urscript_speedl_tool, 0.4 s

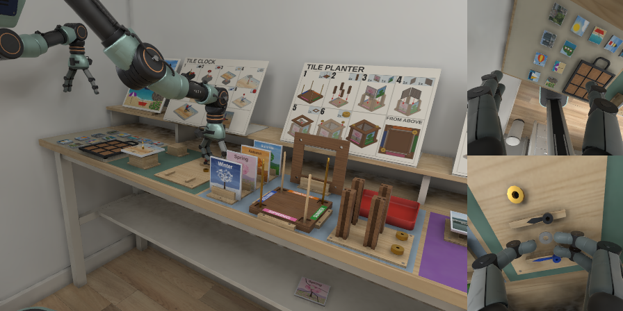R -57 369 1069, 0 100 0, -71 0 71, 24, tips 0 -21 129, 12 20 131, -12 20 131. L -655 162 1366, 0 100 0, 96 0 -26, 126, tips 0 75 145, 12 -74 147, -12 -74 147. Base. Camera 1207, 1 31 95, 100 -4 0

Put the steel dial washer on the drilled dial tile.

speedl(in_tool([0.001, -0.002, 0.014, -0.01, 0.02, -0.02]), a=5) # right
rq_move(206) # right
set_thumb([0.000, 0.000, 0.000]) # right
set_index([0.000, 0.000, 0.000]) # right
set_middle([0.000, 0.000, 0.000]) # right
speedl(in_tool([0.000, 0.000, 0.000, 0.00, 0.00, 0.00]), a=5) # left
rq_move(0) # left
set_thumb([0.000, 0.000, 0.000]) # left
set_index([0.000, 0.000, 0.000]) # left
set_middle([0.000, 0.000, 0.000]) # left
set_base([0.000, 0.000, 0.000])
